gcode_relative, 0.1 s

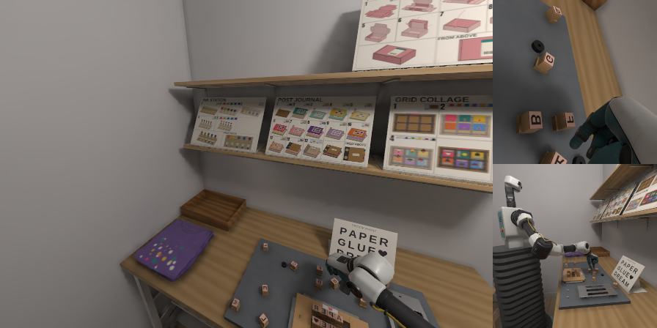R 414 -491 91, 4 -20 -98, 98 19 0, 17, tips 15 25 125, 15 69 125, 6 44 75, -10 41 66, -21 39 59. Base. Camera 80 -31 757, 90 -24 -37, -26 -96 0

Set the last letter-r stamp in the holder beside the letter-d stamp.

G91 G1 X1.4 Y-1.1 Z-4.2 A0.0 B0.0 C0.0 S16.5
